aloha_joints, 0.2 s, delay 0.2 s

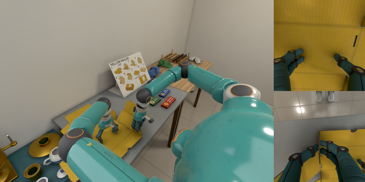R joints 93 55 -81 115 77 -77 -8, 435 -114 66, 10 1 -99, -1 100 0, 0, tips 0 -8 145, 12 8 146, -12 8 146. L joints 98 27 -86 64 90 -74 -32, 556 18 18, 1 0 -100, 0 100 0, 80, tips 0 48 145, 12 -50 146, -12 -48 146. Torso joints 446. Base. Camera 91 332 679, 53 -65 -54, -77 -64 2
[1.703, 0.468, -1.496, 1.120, 1.565, -1.300, -0.558, 0.64, 0.000, 0.048, 0.145, 0.012, -0.050, 0.146, -0.012, -0.048, 0.146, 1.623, 0.960, -1.421, 2.012, 1.352, -1.350, -0.147, 0.00, 0.000, -0.008, 0.145, 0.012, 0.008, 0.146, -0.012, 0.008, 0.146, 0.446, 0.000, 0.000, 0.000]

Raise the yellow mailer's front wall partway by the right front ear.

[1.688, 0.454, -1.508, 1.098, 1.556, -1.292, -0.562, 0.62, 0.000, 0.048, 0.146, 0.012, -0.047, 0.147, -0.012, -0.049, 0.146, 1.670, 0.882, -1.403, 1.690, 1.524, -1.381, -0.409, 0.00, 0.000, 0.001, 0.141, 0.012, 0.000, 0.143, -0.012, 0.001, 0.144, 0.446, 0.000, 0.000, 0.000]
